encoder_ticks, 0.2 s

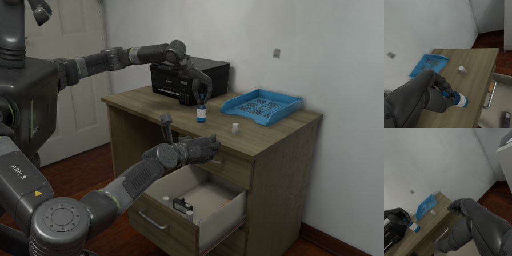R joints 72 39 -74 105 -148 17 -63, 567 37 458, 0 97 -24, 100 0 0, 84, tips 15 -3 124, 21 96 125, 4 96 125, -12 97 122, -28 97 106. L joints 101 64 -79 96 66 -72 44, 599 377 473, 0 0 -100, -98 -19 0, 9, tips 16 -35 125, 21 -59 126, 4 -59 126, -12 -53 122, -28 -55 109. Torso joints 159. Camera 527 -878 884, 2 92 -39, 100 -2 0
2863,2492,1210,3238,359,2237,1336,84,15,-3,124,21,96,125,4,96,125,-12,97,122,-28,97,106,3197,2780,1144,3136,2795,1224,2549,9,16,-35,125,21,-59,126,4,-59,126,-12,-53,122,-28,-55,109,159

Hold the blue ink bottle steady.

2828,2463,1246,3228,375,2257,1287,84,15,-3,124,21,96,125,4,97,125,-12,97,122,-28,98,106,3192,2738,1147,3201,2800,1222,2559,0,16,-45,122,21,-54,124,4,-54,124,-12,-53,122,-28,-55,109,159
